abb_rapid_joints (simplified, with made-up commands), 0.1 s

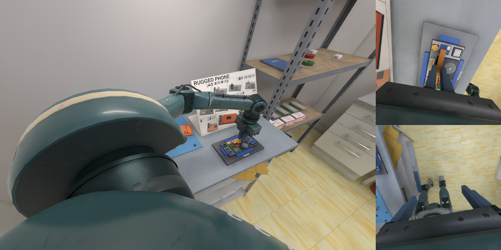R joints 121 42 -89 120 -59 97 -100, 328 -130 370, 0 0 -100, 0 -100 0, 110. L joints 64 43 -73 71 73 -82 19, 542 313 50, 0 0 -100, -12 -99 0, 11. Torso joints 480. Base. Head 58 43. Camera 73 70 564, 39 62 -68, 85 -53 0
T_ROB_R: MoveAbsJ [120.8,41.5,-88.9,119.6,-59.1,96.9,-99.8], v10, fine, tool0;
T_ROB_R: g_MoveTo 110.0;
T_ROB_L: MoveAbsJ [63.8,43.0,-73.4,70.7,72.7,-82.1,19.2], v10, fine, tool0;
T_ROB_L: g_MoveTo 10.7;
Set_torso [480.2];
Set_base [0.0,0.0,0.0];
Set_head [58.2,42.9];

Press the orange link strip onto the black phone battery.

T_ROB_L: MoveAbsJ [63.3,42.7,-73.5,70.1,72.5,-81.5,19.0], v40, fine, tool0;
T_ROB_L: g_MoveTo 0.0;
Set_base [-0.1,0.0,0.0];
